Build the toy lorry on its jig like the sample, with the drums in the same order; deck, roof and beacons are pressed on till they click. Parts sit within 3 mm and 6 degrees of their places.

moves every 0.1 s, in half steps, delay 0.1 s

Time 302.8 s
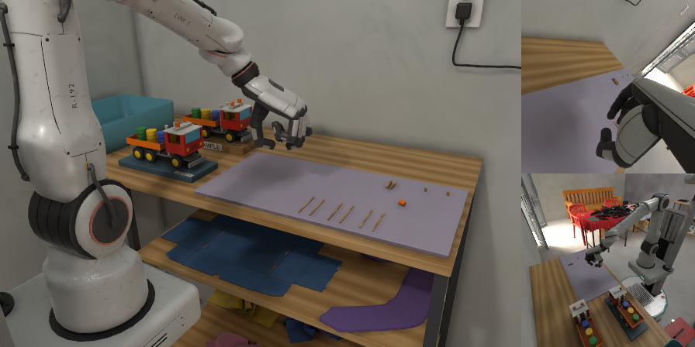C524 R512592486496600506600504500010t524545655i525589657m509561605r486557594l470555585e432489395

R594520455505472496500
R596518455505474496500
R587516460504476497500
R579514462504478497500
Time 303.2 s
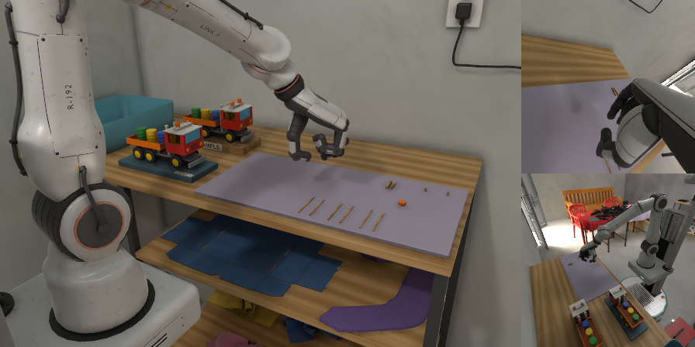C524 R533597477494600507597505522010t524545655i525589657m509561605r486557594l470555585e436489396

R573512464505480496500
R572512466505480496500
R571512467504480497500
R572514466504482497500
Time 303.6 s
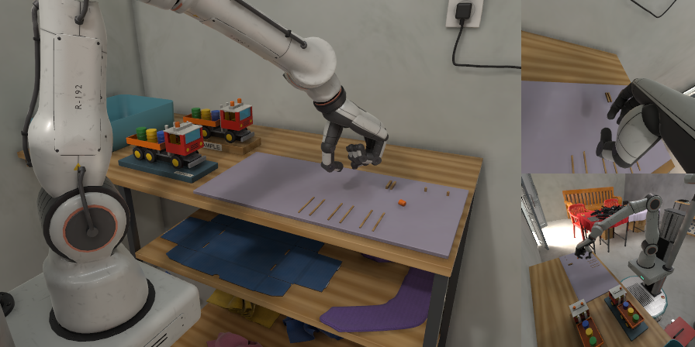C524 R549600470493599509592503538010t524545655i525589657m509561605r486557594l470555585e444491400

R579516462504480497500
R581520461503482499500
R579524465503486499500
R568528470503490499500
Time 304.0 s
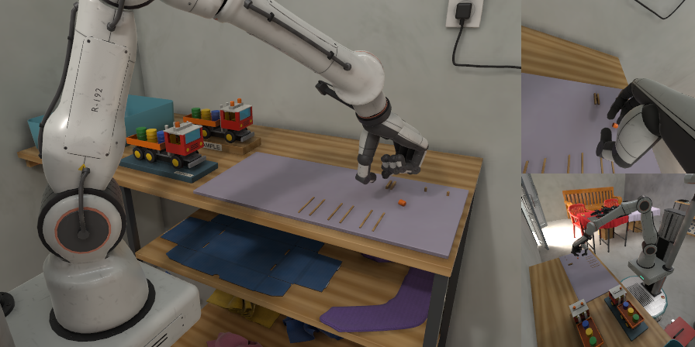C524 R566604462491599509586503552010t524545655i525589657m509561605r486557594l470555585e458494402

R542530481501494498500
R518524491
R503512499
R498502499
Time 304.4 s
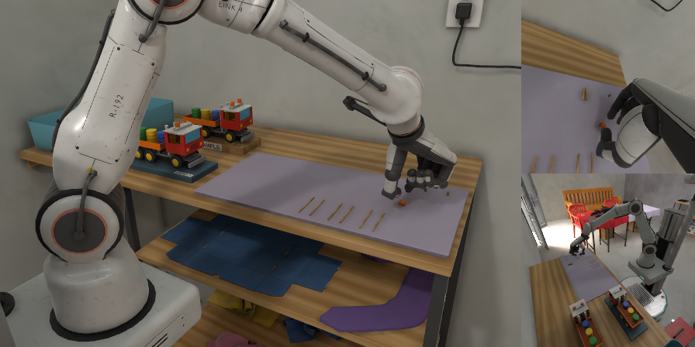C524 R576610458491599510582502557010t524545655i525589657m509561605r486557594l470555585e469499403

R498498499501500498500
hold
hold
hold
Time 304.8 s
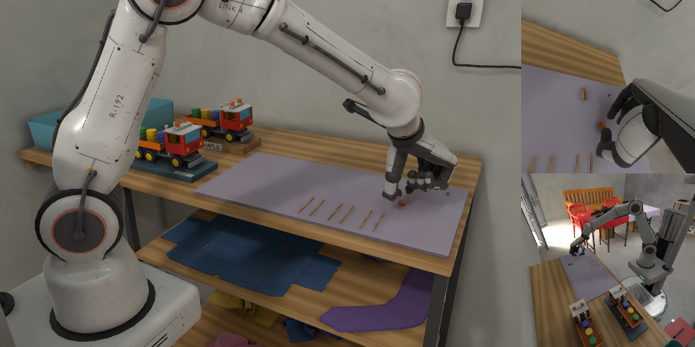C524 R576610458492599510583501556010t524545655i525589657m509561605r486557594l470555585e469499403

R497498501
R495498502
hold
hold
hold
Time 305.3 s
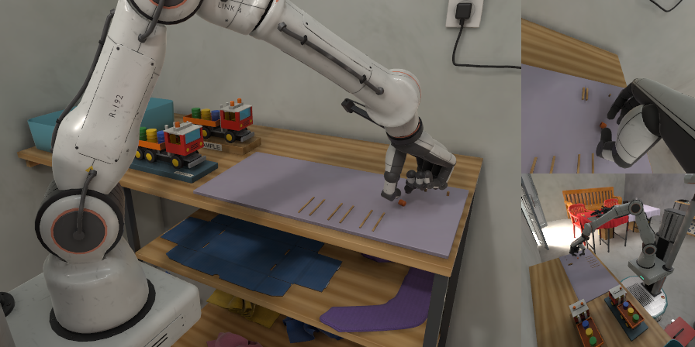C524 R576610458492599510583501556010t524545655i525589657m509561605r486557594l470555585e469499403

R503504504
R507512508
R508522506500498500500
R505528503
R500526500502498501500
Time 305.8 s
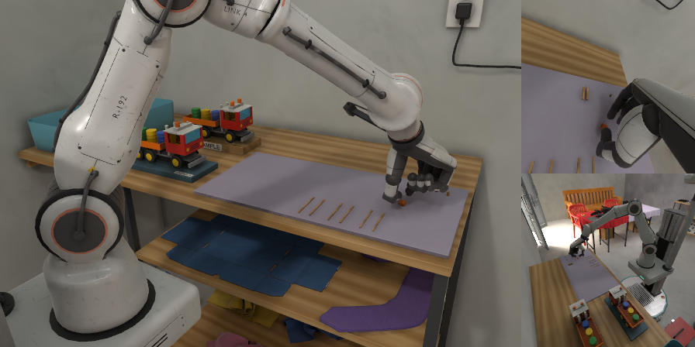C524 R577613459491599510582502557010t524545655i525589657m509561605r486557594l470555585e471500404

R498520499
R498508499
hold
hold
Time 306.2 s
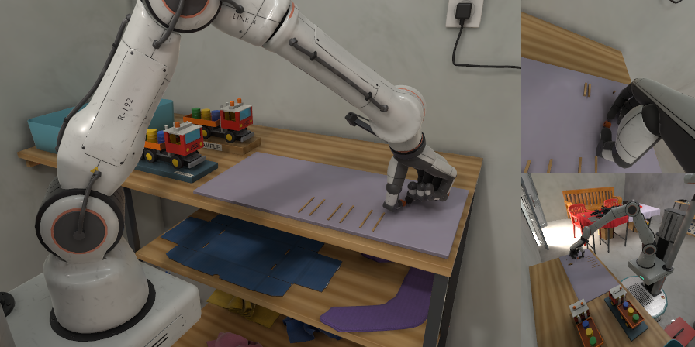C524 R578618459491599511582502558010t524545655i525589657m509561605r486557594l470555585e474501404

R498500499
hold
R498502499
hold
Rt500505500i500495500
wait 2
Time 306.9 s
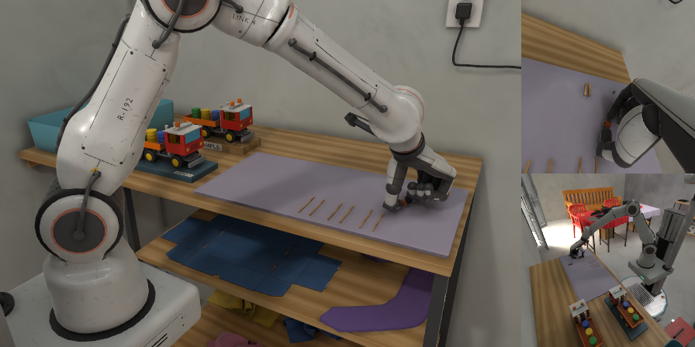C524 R578618459491599511582501558009t525545655i525589657m509561605r486557594l470555585e474501404

Rt500503500i501495500
Ri501495500
Rt500502500i501495500
Rt500503500i500495500
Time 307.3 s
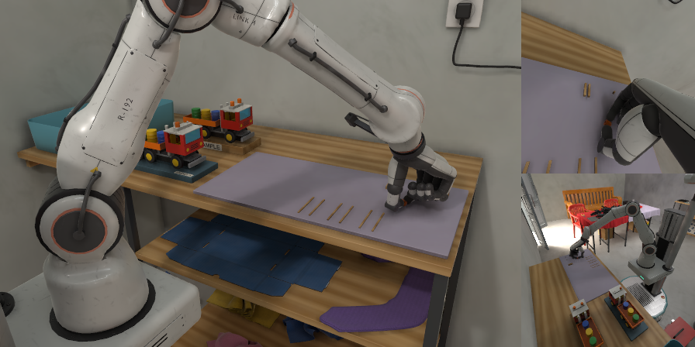C524 R578618459491599511582501558001t525550655i526583657m509561605r486557594l470555585e474501404

Rt500499500i500499500
Rt500501499i500498499m500500499r500500498l500501499
Rt500502498i500497498m500500495r500500496l501500496
Rr500500496
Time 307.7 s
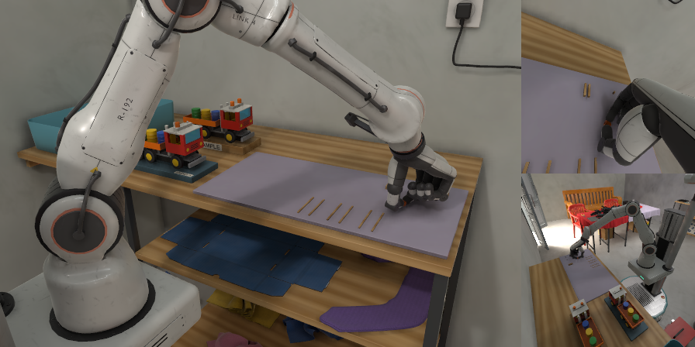C524 R578618459491599511582501558000t525550655i526581657m509561605r486557594l470555584e474501404

Rt500503499i500497499m500500495r500500496l501501496
Rm500500495r500500496l501501496
Rr500500496
Rm500500496r500501496l500501497
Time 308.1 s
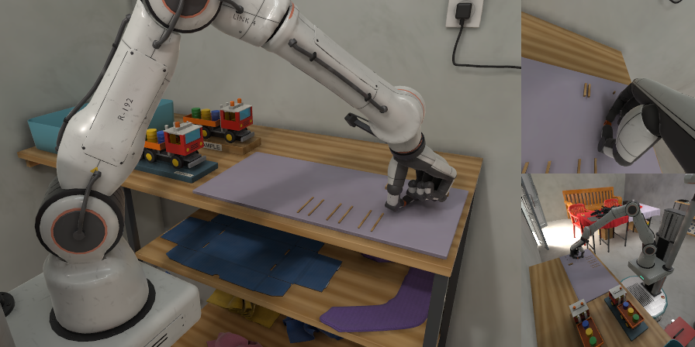C524 R578618459491599511582501558000t524551654i526580656m509562598r486557589l470556579e474501404

R498496499t501503499m500500496r500501496l500501497
R498492499
R498488499i501497499m500501497r500501497l500501498
R498486499t500503499r499502498
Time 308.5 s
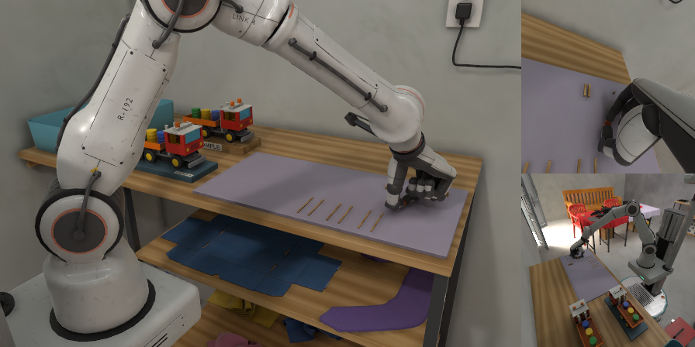C524 R577618459491599511582502558000t525551654i526581656m509562593r486558584l470557575e474501404

R498484499t500502500i500498499m500501501r499502500l500501500
R498484499m500500503r500501502l501500502
R498486499l501499502
R498494499498500499500m500500503r500499502l501499502
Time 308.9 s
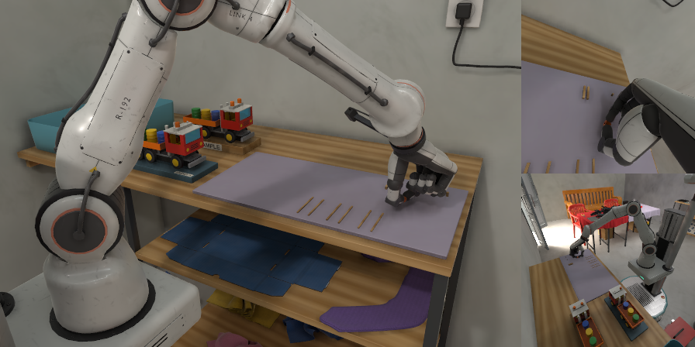C524 R577615459491599511582501558000t525551655i526581657m509563593r486559583l469558575e472501404

hold
hold
hold
R488488505499500497500
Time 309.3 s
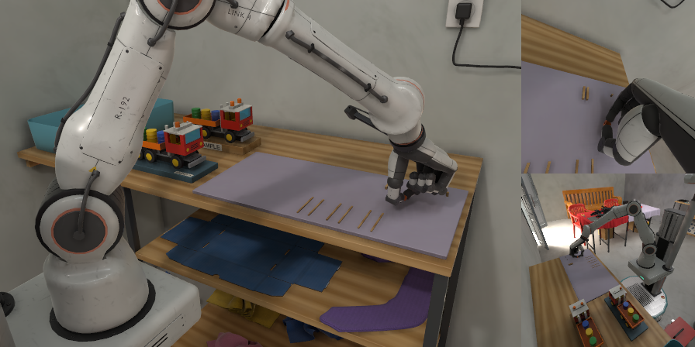C524 R577614459491599510582502558000t525551655i526581657m509562596r486558585l470557577e472500404

R476478512495498493500
R459476522487494486500
R448482527481490481500
R445488527478490477500
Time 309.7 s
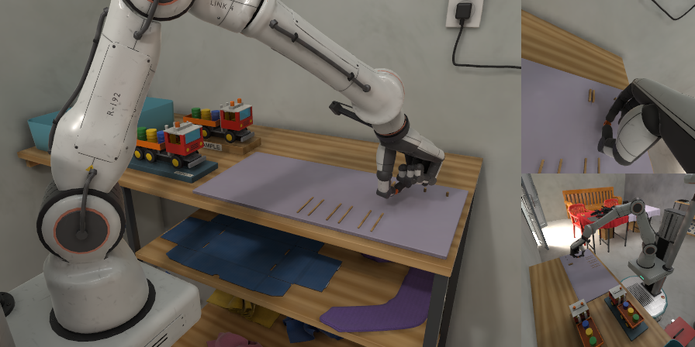C524 R572611462498600503580499560000t525551655i526581657m509562596r486558585l470557577e466497404

R451494524480490478500t500503499i500497499
R459496522482492482500i501496498m500500499r500501499l500500499
R468496517485494485500t500504498m500500498r500501498
R472496515488494489500m500501497r500501497l500501498
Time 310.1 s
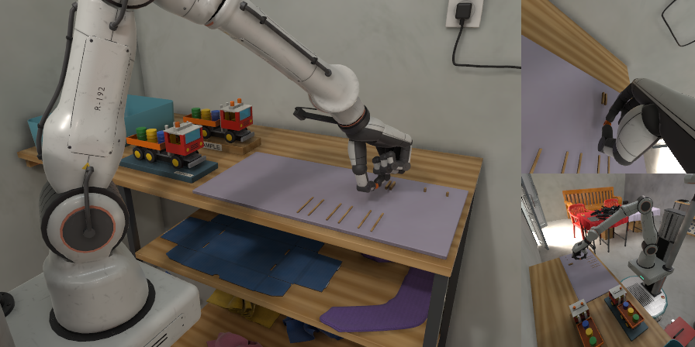C524 R563609466514598489576496565000t524552655i526580657m509562595r486559585l469557577e455494405

R473498513488494489500m500501497
R473500513488494489500l501501498
R472500515489494490500r500501499
R473500513489496490500
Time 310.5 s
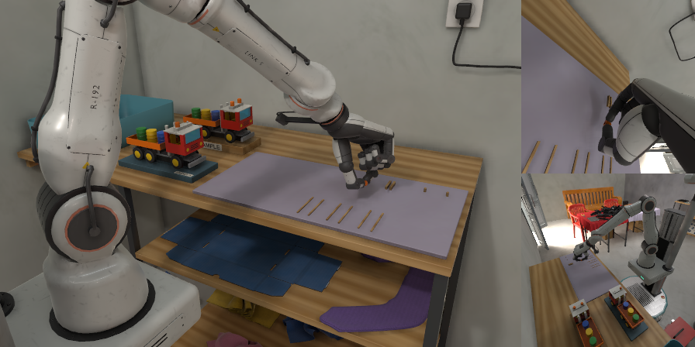C524 R558609469523595482572496569000t524552654i526580656m509563592r486559582l469558574e450492405

R473498513489496487500
R469498515487494486500
R463498519484492483500
R457500522480490478500
